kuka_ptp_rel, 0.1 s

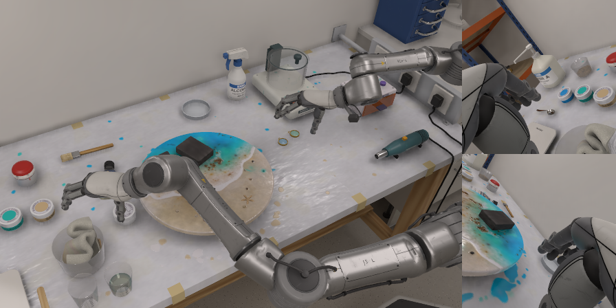R joints 99 24 -71 82 -120 47 -131, 633 246 156, 26 27 -93, 66 65 38, 104, tips 9 -10 133, 25 113 135, 7 112 135, -11 113 131. L joints 22 92 -5 72 51 -62 44, 549 891 229, 21 27 -94, -58 -74 -34, 104, tips 9 10 133, 25 -110 136, 7 -113 135, -12 -113 131. Torso joints 596. Camera -196 1005 1084, 61 -39 -70, -51 -86 3

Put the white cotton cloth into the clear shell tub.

END
